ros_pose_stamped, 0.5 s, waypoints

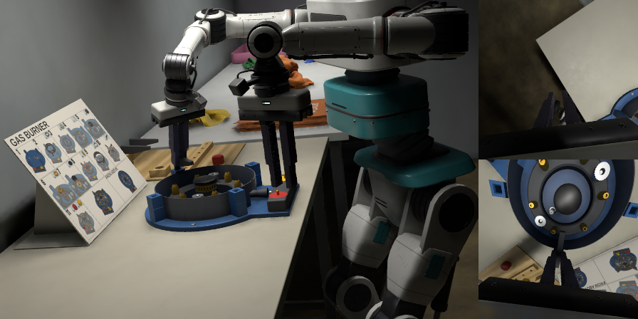R 527 -161 103, 8 -29 -95, 97 26 0, 11. L 451 408 178, 0 0 -100, 61 -79 0, 21. Base. Camera 867 1586 587, -26 -92 -28, -94 31 -14
right_pose: {position: {x: 0.5269, y: -0.1610, z: 0.1032}, orientation: {x: 0.600, y: 0.785, z: -0.093, w: 0.121}}
right_gripper: {position: 0.0113}
left_pose: {position: {x: 0.4508, y: 0.4082, z: 0.1785}, orientation: {x: -0.947, y: -0.320, z: 0.000, w: 0.001}}
left_gripper: {position: 0.0206}
base: {forward: 0.0000, left: 0.0000, turn_left: 0.000}

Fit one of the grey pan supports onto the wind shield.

right_pose: {position: {x: 0.5269, y: -0.1610, z: 0.0892}, orientation: {x: 0.598, y: 0.786, z: -0.095, w: 0.125}}
right_gripper: {position: 0.0002}
left_pose: {position: {x: 0.4499, y: 0.4085, z: 0.1778}, orientation: {x: -0.947, y: -0.320, z: 0.000, w: 0.001}}
base: {forward: 0.0001, left: 0.0003, turn_left: 0.001}
